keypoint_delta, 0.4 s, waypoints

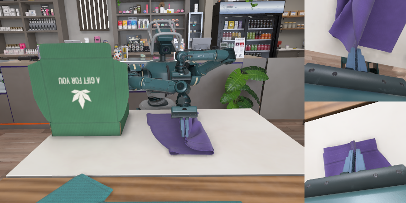R 134 397 777, 0 87 -50, -100 0 1, 5. L 165 306 1167, 1 100 1, -100 1 2, 3. Base. Camera 472, -1 30 95, 100 2 0

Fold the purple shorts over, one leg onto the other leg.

R500500500495500499506500499 L500500500496500500505500500 B500500500
